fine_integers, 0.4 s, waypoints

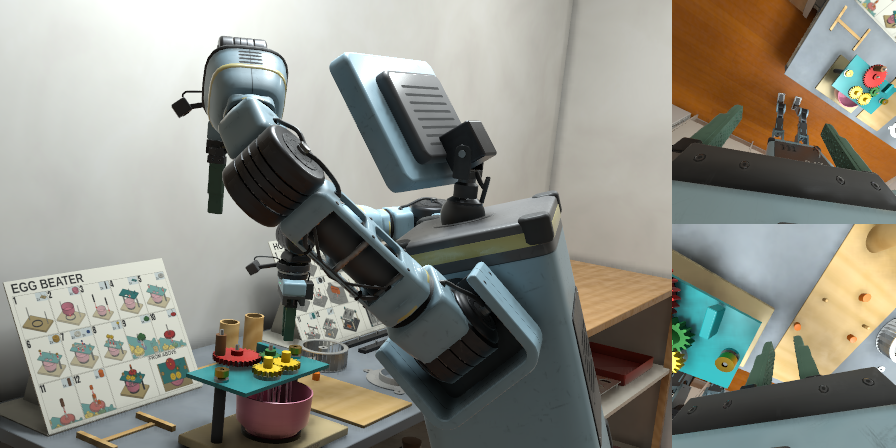R 460 -378 984, 0 0 -100, 40 -92 0, 28. L 406 161 1332, 0 0 -100, 0 -100 0, 110. Base. Camera -104 1510 1544, 24 -96 -16, -96 -26 9
46046,-37844,98350,-30719,-6455,22,2771,40641,16076,133192,31406,8,22,11000,0,0,0

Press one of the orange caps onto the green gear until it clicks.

44605,-41622,90802,-30954,-5616,40,2771,40634,16080,133186,31411,8,14,11000,-4,20,-2
